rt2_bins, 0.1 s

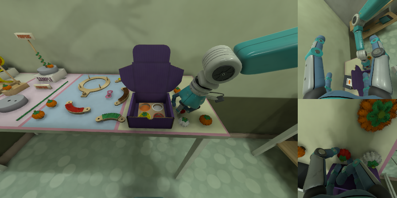R 442 -128 800, 21 19 -96, -64 77 1, 27, tips 0 -33 123, -17 0 79, 0 7 124, -32 0 123. L 342 -7 1260, 26 -89 -38, -96 -28 1, 126, tips 0 73 123, 73 0 123, 0 -73 123, -73 0 123. Base. Head 0 40. Camera 161 0 1095, 76 0 -64, 0 -100 0

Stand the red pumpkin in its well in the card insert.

0 127 127 135 128 128 128 230 128 128 128 128 128 128 128 128 128 128 128 128 128 128 128 128 128 128 0 128 128 128 128 128 128 128 128 128 128 128 128 128 128 128 128 128
